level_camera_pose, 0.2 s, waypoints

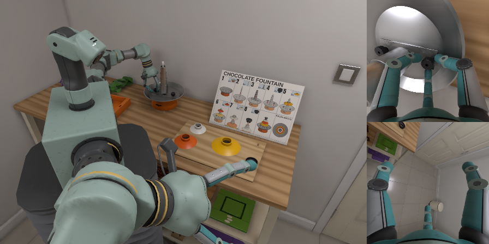R 72 373 270, 69 57 44, 70 -36 -62, 142, tips 0 -82 147, 71 41 147, -71 41 147. L -170 726 1332, 24 96 -11, -95 21 -22, 33, tips 0 25 146, 21 -11 146, -22 -12 147. Camera 820, 0 59 81, 100 0 0
R518593318569557544570464438142t500500500i500500500m500500500 L457681583524596489405521478033t500500500i500500500m500500500

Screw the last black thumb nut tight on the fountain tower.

L458682583524596489404522480032t500499500i499500501m502501500
